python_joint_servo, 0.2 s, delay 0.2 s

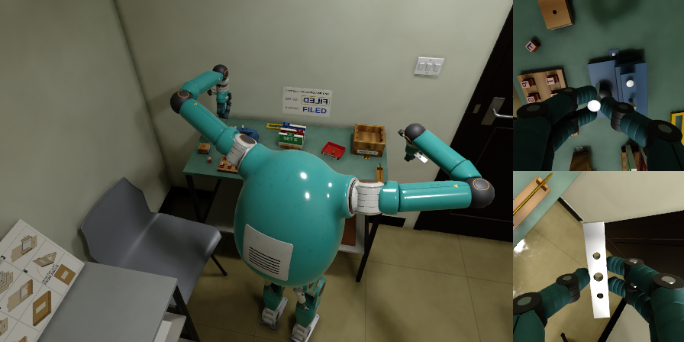R joints 70 87 -48 125 66 -79 84, 501 -322 225, 55 -11 -83, 74 -40 55, 13, tips 0 -16 145, 12 14 147, -12 15 147. L joints 77 106 -71 88 -73 84 7, 392 565 203, -1 -1 -100, 100 9 -1, 2, tips 0 9 145, 12 -10 147, -12 -9 146. Torso joints 469. Base. Camera -775 -342 1257, 60 38 -70, 50 -86 -4
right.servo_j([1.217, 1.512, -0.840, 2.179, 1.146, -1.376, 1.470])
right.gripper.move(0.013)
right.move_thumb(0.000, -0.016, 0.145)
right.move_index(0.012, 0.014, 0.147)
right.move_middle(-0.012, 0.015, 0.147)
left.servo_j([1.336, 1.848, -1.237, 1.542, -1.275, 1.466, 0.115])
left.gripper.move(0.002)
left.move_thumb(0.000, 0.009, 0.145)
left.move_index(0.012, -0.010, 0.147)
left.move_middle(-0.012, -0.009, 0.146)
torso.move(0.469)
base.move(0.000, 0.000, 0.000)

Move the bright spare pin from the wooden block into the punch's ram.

right.servo_j([1.214, 1.510, -0.842, 2.177, 1.144, -1.374, 1.470])
right.gripper.move(0.000)
right.move_thumb(0.000, -0.006, 0.141)
right.move_index(0.012, 0.005, 0.144)
right.move_middle(-0.012, 0.008, 0.144)
left.servo_j([1.508, 1.730, -1.368, 1.513, -1.303, 1.479, 0.511])
left.gripper.move(0.000)
left.move_thumb(0.000, 0.002, 0.141)
left.move_index(0.012, -0.002, 0.144)
left.move_middle(-0.012, -0.003, 0.144)
